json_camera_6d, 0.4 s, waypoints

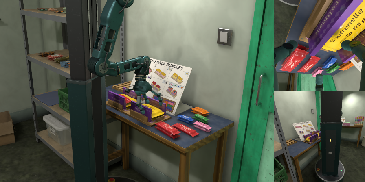R 73 79 1602, 38 84 38, 66 -54 52, 101, tips 0 -59 153, 51 29 152, -50 29 153. Base. Camera 730, 1 -94 -34
{"arm": {"position": [0.073, 0.079, 1.602], "rotation": [-0.642, -0.055, 0.764, 0.665, -0.537, 0.520], "gripper": 0.101, "thumb": [0.000, -0.059, 0.153], "index": [0.051, 0.029, 0.152], "middle": [-0.050, 0.029, 0.153]}, "base": [0.000, 0.000, 0.000]}

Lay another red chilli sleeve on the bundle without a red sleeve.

{"arm": {"position": [0.115, 0.082, 1.548], "rotation": [-0.917, 0.094, 0.388, 0.319, -0.410, 0.854], "gripper": 0.101, "thumb": [0.000, -0.058, 0.153], "index": [0.051, 0.029, 0.152], "middle": [-0.051, 0.029, 0.153]}, "base": [0.000, 0.000, 0.000]}
